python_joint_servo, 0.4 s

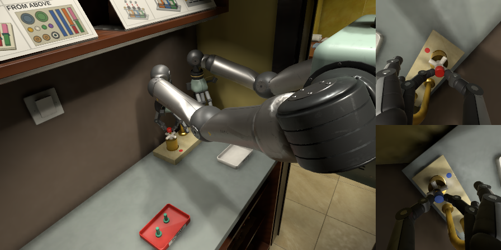R joints 57 -3 14 48 -46 -110 -116, 716 -213 137, -1 -2 -100, -91 41 0, 16, tips 0 -16 144, 23 77 145, 0 17 146, -23 78 146. L joints 58 -17 1 43 -38 -106 -94, 694 15 138, -1 0 -100, 82 58 -1, 16, tips 0 20 145, 23 -78 145, 0 -13 147, -23 -79 145. Torso joints 809. Base. Camera 13 564 664, 62 -60 -51, -73 -68 -9
right.servo_j([0.992, -0.058, 0.238, 0.843, -0.799, -1.923, -2.031])
right.gripper.move(0.016)
right.move_thumb(0.000, -0.016, 0.144)
right.move_index(0.023, 0.077, 0.145)
right.move_middle(0.000, 0.017, 0.146)
right.move_ring(-0.023, 0.078, 0.146)
left.servo_j([1.018, -0.292, 0.025, 0.743, -0.670, -1.843, -1.635])
left.gripper.move(0.016)
left.move_thumb(0.000, 0.020, 0.145)
left.move_index(0.023, -0.078, 0.145)
left.move_middle(0.000, -0.013, 0.147)
left.move_ring(-0.023, -0.079, 0.145)
torso.move(0.809)
base.move(0.000, 0.000, 0.000)

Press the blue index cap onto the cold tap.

right.servo_j([0.998, -0.050, 0.232, 0.828, -0.796, -1.911, -2.033])
right.gripper.move(0.001)
right.move_thumb(0.000, -0.002, 0.138)
right.move_index(0.023, 0.078, 0.145)
right.move_middle(0.000, -0.005, 0.137)
left.servo_j([1.015, -0.294, 0.023, 0.745, -0.671, -1.842, -1.633])
left.gripper.move(0.001)
left.move_thumb(0.000, 0.005, 0.139)
left.move_middle(0.000, 0.009, 0.136)
